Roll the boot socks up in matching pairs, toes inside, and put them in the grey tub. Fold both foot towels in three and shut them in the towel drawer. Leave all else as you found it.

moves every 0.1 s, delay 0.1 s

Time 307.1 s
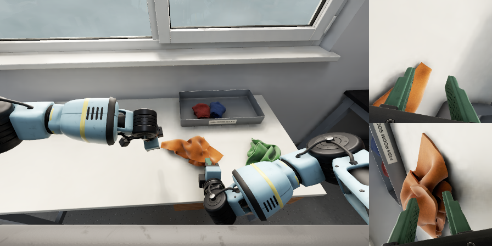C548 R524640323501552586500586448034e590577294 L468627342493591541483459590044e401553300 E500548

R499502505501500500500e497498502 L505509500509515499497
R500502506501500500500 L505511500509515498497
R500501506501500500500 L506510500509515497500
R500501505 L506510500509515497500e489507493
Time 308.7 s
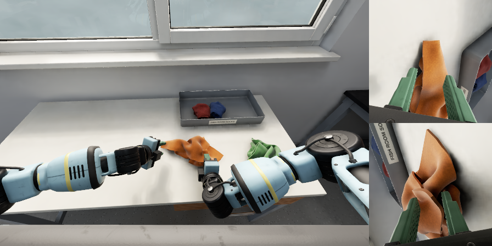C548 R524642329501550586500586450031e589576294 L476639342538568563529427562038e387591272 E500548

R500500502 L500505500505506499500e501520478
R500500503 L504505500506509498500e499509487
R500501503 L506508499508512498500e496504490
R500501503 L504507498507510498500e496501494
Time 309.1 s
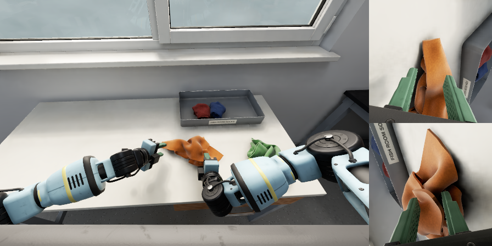C548 R524642330501550586500586450031e589576294 L477641342546562563534422552038e387596266 E500548

L502503498e498500497
Le499500500
hold
hold
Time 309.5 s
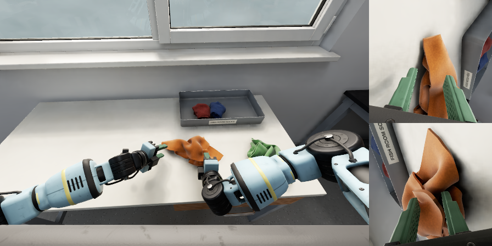C548 R524642331501550586500586450031e589576294 L477642341551559563536419546038e386596264 E500548

hold
R500500500500500500490
hold
hold
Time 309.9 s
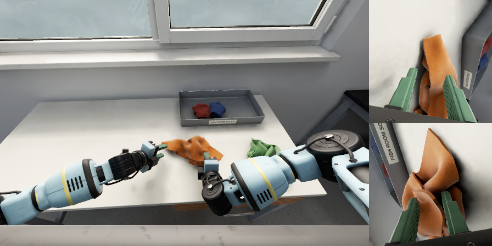C548 R524642331501550586500586450021e589576294 L477642341551559563536419546038e386596265 E500548

hold
R500500500500500500489
hold
R500500500500500500490
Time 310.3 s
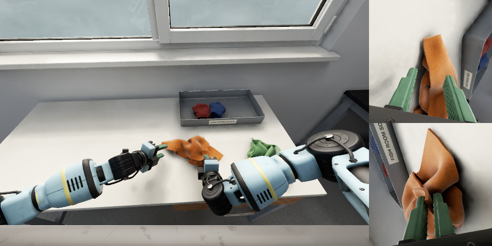C548 R524642331501550586500586450010e589576294 L477642341551559563536419546038e386596265 E500548

hold
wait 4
R500500499
R500500498
hold
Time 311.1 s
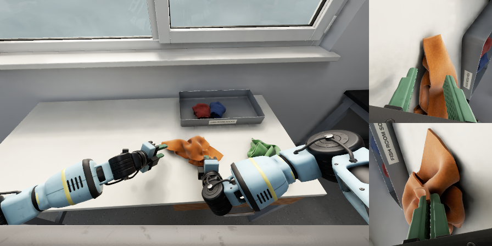C548 R524642330501550586500586450003e589576294 L477642341551559563536419546038e386596265 E500548

hold
R500498500
R500489498498500500500
R501479496496500500500
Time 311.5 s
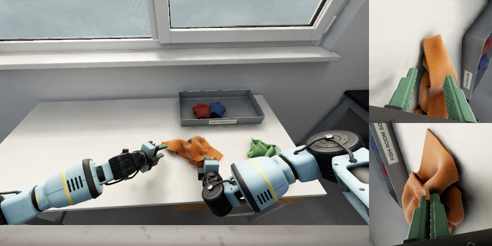C548 R524641330501550586500586450003e589576294 L477642341551559563536419546038e386596265 E500548

R501474495495500500500e508480505
R501474495494500500500e507479505
R499475495493500499500e506480504
R498476494493500499500e505482503
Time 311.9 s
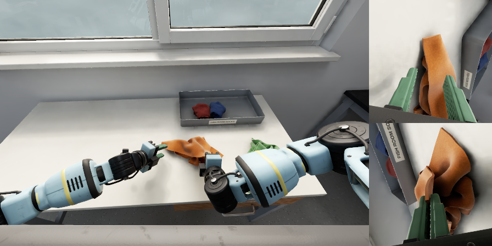C548 R524630328501558582500582442003e593567296 L477642341551559563536419546038e386596265 E500548

R498475494493500500500e505482503
R498476494492500500500
R498475494492500500500
R498476494493500500500
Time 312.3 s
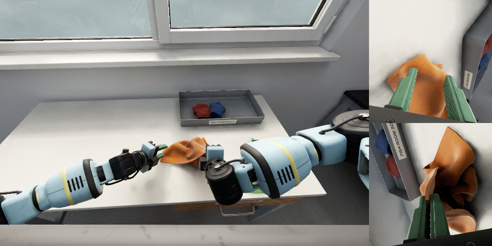C548 R523621326501565576500576435003e595561297 L477643341551559563536419546038e386597265 E500548

R498486496495500500500
hold
hold
hold
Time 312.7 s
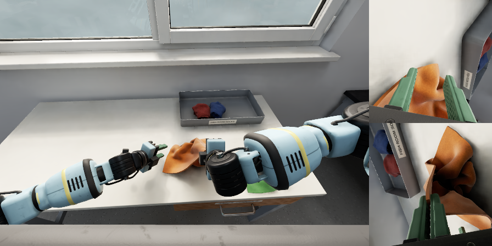C548 R522614324501571571500571429003e596557298 L477642341551559563536419546038e386597265 E500548

hold
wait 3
L499497498496498503500
L497494495492495506500
L496492493490494507500
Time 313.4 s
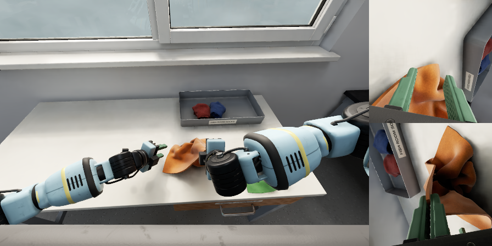C548 R522615324501571571500571429003e596557298 L477641341548563562537422550038e386596265 E500548

L496493492489494508500
L496493492489494508500
L497493492490494507500
L499497492488493506500
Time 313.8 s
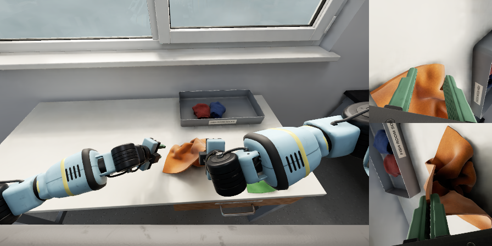C548 R522615324501571571500571429003e596557298 L475638337533578554540437567038e388593272 E500548

L503502492487492506500
L505504492486492505500
L505504492486492505500
L504503492486492505500
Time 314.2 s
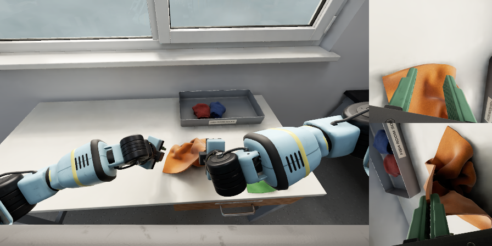C548 R522615324501571571500571429003e596557298 L476639334522588542536453580038e394593276 E500548

L504504491486492505500
L504503491486492505500
L504503491486492505500
L505502491486491505500
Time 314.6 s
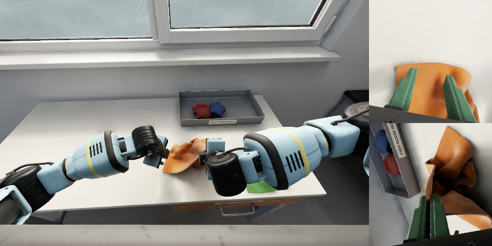C548 R522615324501571571500571429003e596557298 L478641329510597522527476593038e404593283 E500548

L505502491486492505500
L505502490486492505500
L505503491487492505500
L505510495492495503500
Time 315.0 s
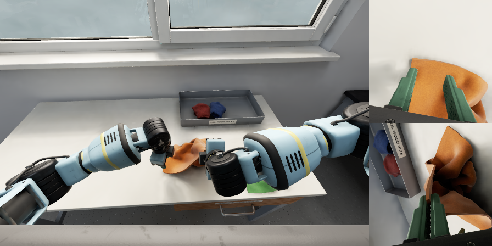C548 R522615324501571571500571429003e596557298 L480642326502600504518496598038e410593286 E500548

L504517498
L504520499
L504518500
L503512500
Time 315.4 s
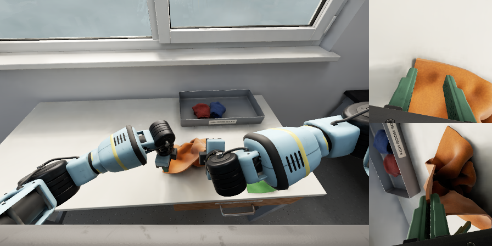C548 R522615324501571571500571429003e596557298 L482649325500600499515501599038e415595286 E500548

hold
hold
hold
L499502500
L499505500
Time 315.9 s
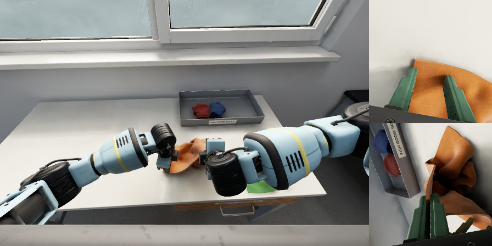C548 R522614324500571571500571429003e596557298 L482651325500600500515500599038e416596286 E500548

L499506500
L499505500
hold
hold
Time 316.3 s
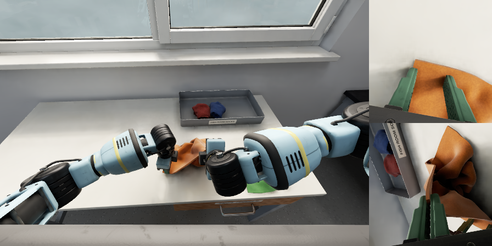C548 R522615324500571571500571429003e596557298 L482652325500600500515500599038e416596285 E500548

hold
L499503500500500500494
hold
hold
hold
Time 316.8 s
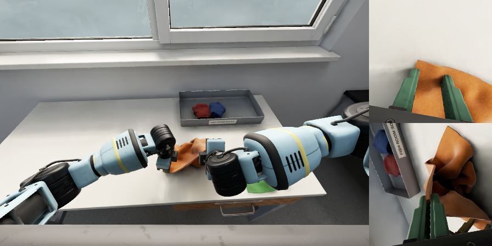C548 R522615324500571571500571429003e596557298 L482652325500600500515500599032e416596285 E500548

L499503499500500501495
hold
hold
hold
L499503499499500500494
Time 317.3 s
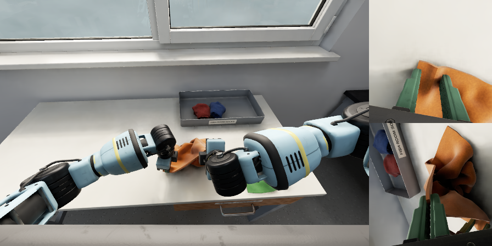C548 R522615324500571571500571429003e596557298 L482652325500600501515499599027e416596285 E500548

hold
hold
hold
L499503500500500500494
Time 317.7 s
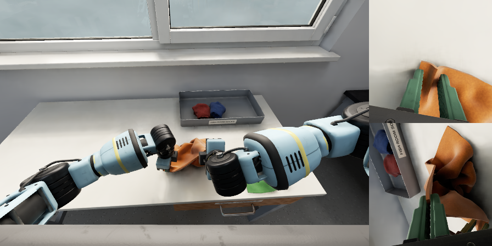C548 R522615324500571571500571429003e596557298 L482652325500600500515500599022e416596285 E500548

hold
hold
hold
L500503499500500501495
hold
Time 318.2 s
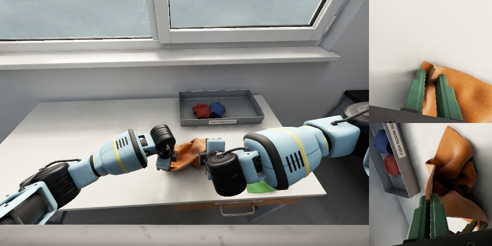C548 R522615324500571571500571429003e596557298 L482652325500600501515499599016e415596285 E500548

hold
hold
L500503499499500500496
hold
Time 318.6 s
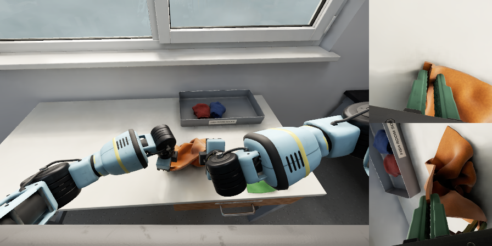C548 R522615324500571571500571429003e596557298 L482652325500600501515499599007e416596285 E500548

hold
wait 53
R501494502497500500500 L496489500502498500500
R502487503493500500500 L492474500505496499500
R503484503492500500500 L491466502506496499500
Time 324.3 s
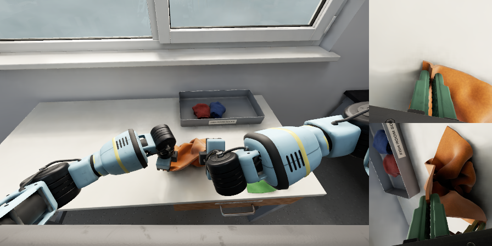C548 R523613324500573569499569427003e597555298 L481649325500600503513497599006e413595285 E500548

R503486502492500500500 L491465501506496499500e488493501
R504485503492500500500 L492459502508496500500
R504483503492500500500e506482499 L493452503510497500500e486481509
R504483503492500500500 L493448504511498500500e484470513
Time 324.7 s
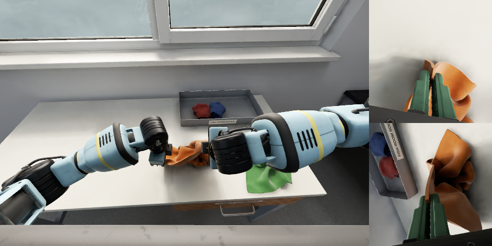C548 R524607325500579561499561421003e600550297 L478634325501599512507488599006e408592286 E500548

R504484503492500500500 L493449503511498500500e484464515
R504483503492500500500 L493450503511497500500e485460515
R504484503492500500500 L493450503511497500500e486460513
R504482503493500500500 L493448504511498499500e487455512
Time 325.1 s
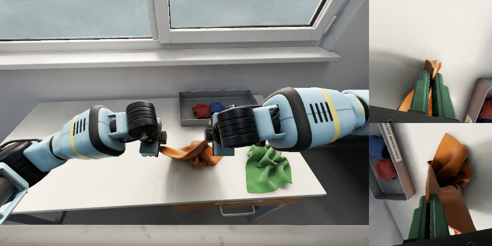C548 R526598327500587550499550413003e603542296 L474609327500595531503469595006e400573293 E500548

R504481503493500499500 L493449503510498499500e488451510
R502471503 L495451503507499500500e492450508
R500460503500500500500 L498452503504500500500e496453506
R500456502502500500500 L498454502502500500500e498454504
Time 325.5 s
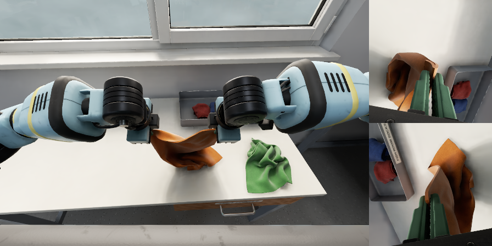C548 R527589328500590543499543410003e603537295 L472590328501590543501457590006e397557297 E500548

R501455501 L498455502e499458502
R500454502502500500500 L498454502501500500500e500458499
R499455502502500500500 L498454502502500500500e501461497
R500455502502500500500 L498454502502500500500e500459494
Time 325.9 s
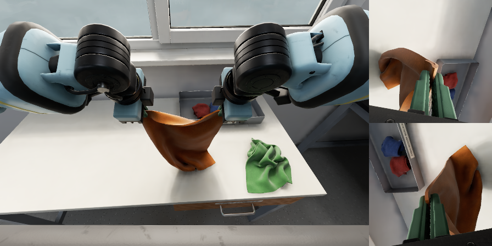C548 R527567328500589546499546411003e603524293 L471567329501589546501454589006e396534297 E500548

R500454502502500500500 L499455503502500500500e501462493
R500454502502500499500 L499454503502500500500e502465492
R500455503502501499500 L499454502502500500500e503464490
R500456503502500500500 L498455502502500500500e503468491
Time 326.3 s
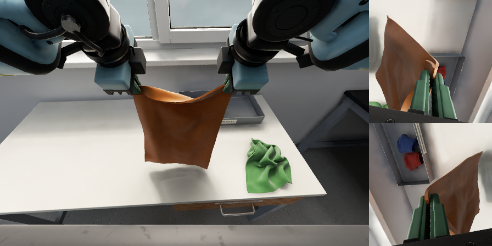C548 R527550329500588548500548412003e601517291 L471550330501588548501452588006e396522294 E500548

R499457502502500500500 L498457502502500500500
R500473501 L499474501e502477490
L500491501e500486493
L499499501
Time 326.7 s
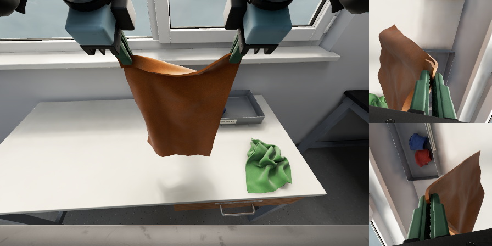C548 R527533330501587550499550413003e599509290 L470533330500587550501450587006e397509290 E500548

hold
hold
hold
hold
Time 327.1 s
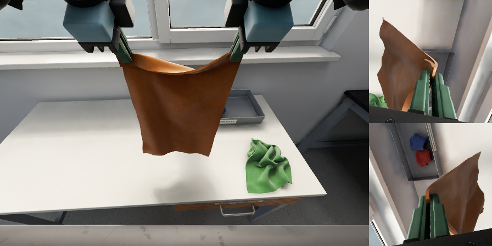C548 R527533330501587550499550413003e599509289 L470533330500587550501450587006e397509289 E500548

hold
hold
hold
hold
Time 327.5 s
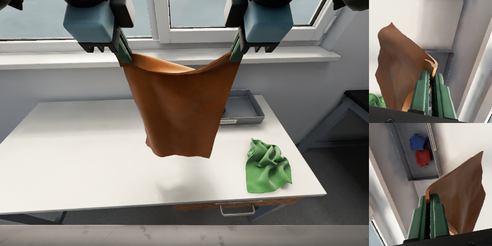C548 R527533330501587550499550413003e599509289 L470533330500587550501450587006e397509289 E500548

hold
hold
hold
hold
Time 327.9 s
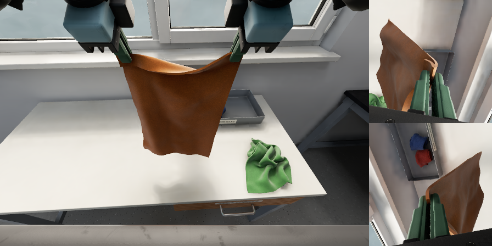C548 R527533330501587550499550413003e599509289 L470533330500587550501450587006e397509289 E500548

hold
hold
hold
hold
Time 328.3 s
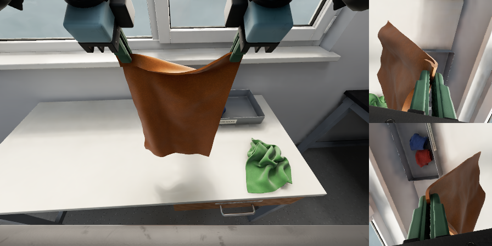C548 R527533330501587550499550413003e599509289 L470533330500587550501450587006e397509289 E500548

hold
hold
hold
hold
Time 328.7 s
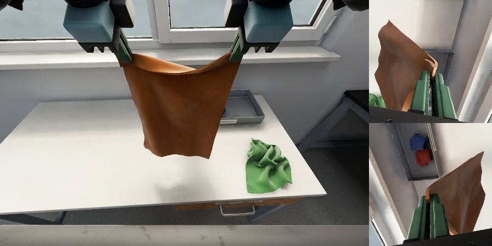C548 R527533330501587550499550413003e599509289 L470533330500587550501450587006e397509289 E500548

hold
hold
hold
hold
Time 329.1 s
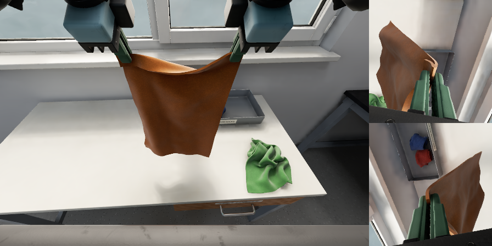C548 R527533330501587550499550413003e599509289 L470533330500587550501450587006e397509289 E500548

hold
hold
hold
hold
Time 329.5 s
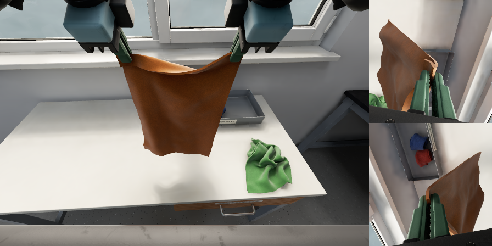C548 R527533330501587550499550413003e599509289 L470533330500587550501450587006e397509289 E500548

hold
hold
hold
hold
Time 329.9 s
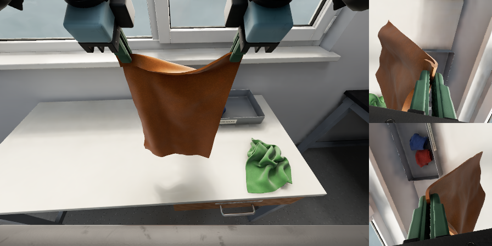C548 R527533330501587550499550413003e599509289 L470533330500587550501450587006e397509289 E500548

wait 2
B501503500
B502508500
B504514500
B505519500
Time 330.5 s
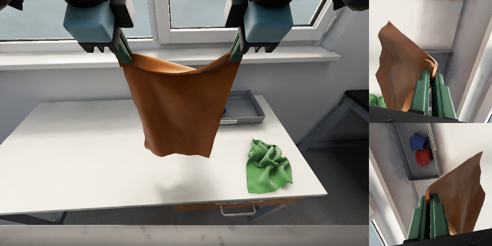C548 R527533330501587550499550413003e597509290 L470533330500587550501450587006e396509290 E500548

B506524500
B506527500
B507531500
B508533500
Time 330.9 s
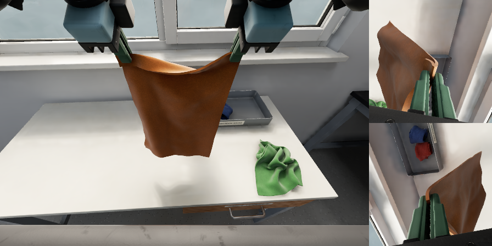C548 R527533330501587550499550413003e597509290 L470533330500587550501450587006e395509290 E500548

B509535500
B509536500
B509536500
B509536500
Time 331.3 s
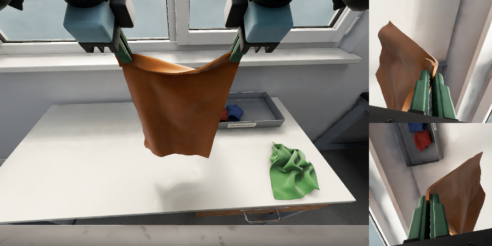C548 R527533330501587550499550413003e599509289 L470533330500587550501450587006e397509289 E500548

B508534500
B507531500
B507528500
B506524500
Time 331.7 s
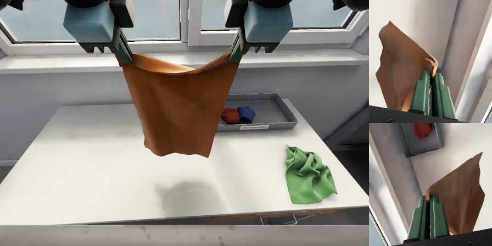C548 R527533330501587550499550413003e598509290 L470533330501587550501450587006e396509290 E500548

B505520500
B503515500
B502509500
hold
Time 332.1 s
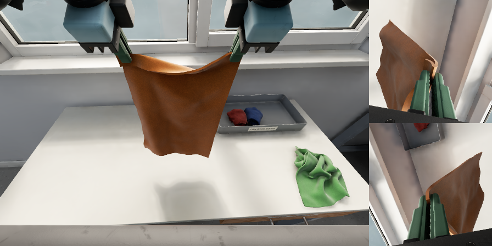C548 R527533330501587550499550413003e599509289 L470533330501587550501450587006e398509289 E500548

hold
hold
hold
hold
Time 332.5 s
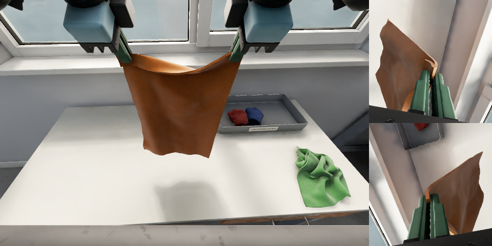C548 R527533330501587550499550413003e598509289 L470533330500587550501450587006e397509289 E500548

hold
R500503513 L499505513
R501506527 L498510527
R500509534 L497514533
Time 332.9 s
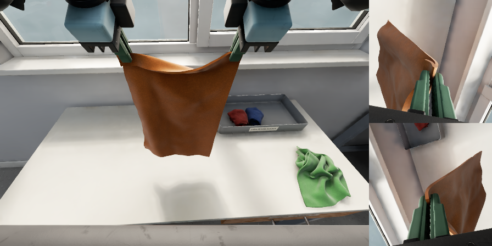C548 R527534334501587550499550413003e598511291 L469534334500587550501450587006e398511291 E500548

R500508533 L497512533
R500507531 L497512532
R500507531 L497511531
R500508532e492504505 L497512531
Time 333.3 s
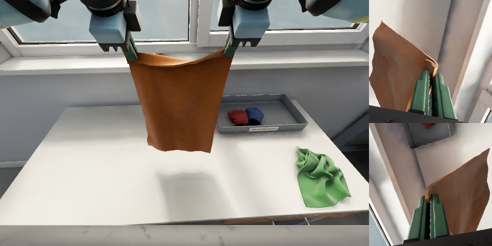C548 R527537347501587549499549413003e594514294 L468540348500587550501450587006e400515294 E500548

R500508532 L497512532
R500507532 L497512532
R500508532 L496512532
R500507531 L496512532
